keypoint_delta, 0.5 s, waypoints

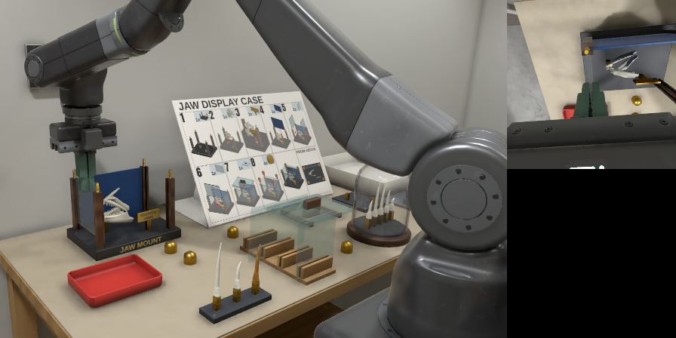R -308 304 917, 0 100 0, 75 0 66, 2. Base. Camera 436, 1 27 96, 100 -4 0

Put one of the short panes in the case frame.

R499515500491500491512500509 B500500500
